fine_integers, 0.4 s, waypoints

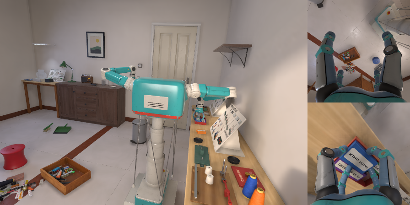R 307 -350 821, 0 1 -100, 100 2 0, 73, tips 0 -41 123, 33 0 123, 0 46 124, -33 0 124. L 349 382 1056, 0 0 -100, 0 -100 0, 126, tips 0 73 123, 73 0 123, 0 -73 123, -73 0 123. Base. Camera -1309 -267 1373, 94 23 -25, 25 -97 5
30725,-34956,82074,-21941,-22414,-38,7350,0,-4124,12276,3266,0,12341,0,4565,12363,-3260,0,12350,34916,38154,105619,31412,10,-20,12610,0,7273,12312,7280,0,12308,0,-7280,12308,-7279,0,12309,0,0,0

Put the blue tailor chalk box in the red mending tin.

30700,-34950,81934,-21932,-22412,-37,5855,0,-3222,12143,3011,0,12275,0,2882,12145,-2912,0,12275,34905,38155,105622,31412,9,-10,12610,0,7273,12311,7281,0,12307,0,-7281,12308,-7280,0,12308,18,-1,0
